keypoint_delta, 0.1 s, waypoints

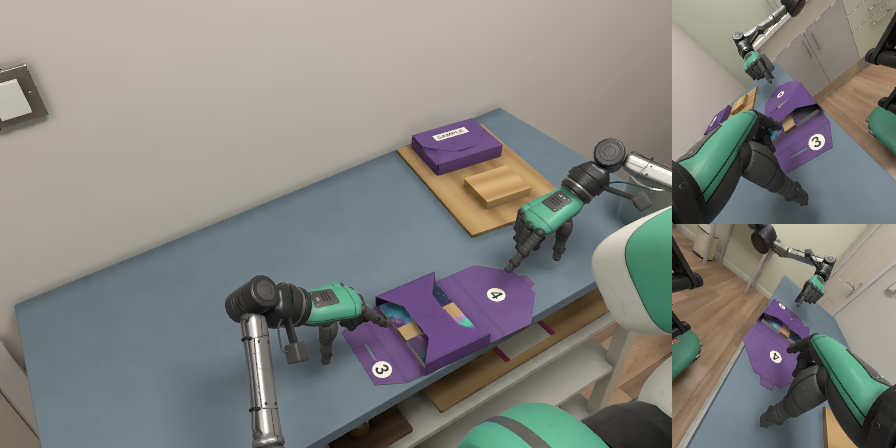R 300 773 754, -20 97 -11, -88 -23 -42, 70, tips 16 -10 123, 15 105 124, 6 43 74, -10 40 65, -22 39 59. L -29 772 596, 21 97 9, -88 23 -42, 70, tips 15 12 123, 15 -103 125, 6 -44 74, -10 -40 66, -21 -39 59. Base. Camera 822, -5 66 75, 100 8 0

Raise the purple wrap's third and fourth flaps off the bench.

R497511499483495492515503509t500514500i500489502m500500500r500500501l500500500 L503511500513496508488502497t500489501i500512501m500501499r500500500l500501499 B500500500
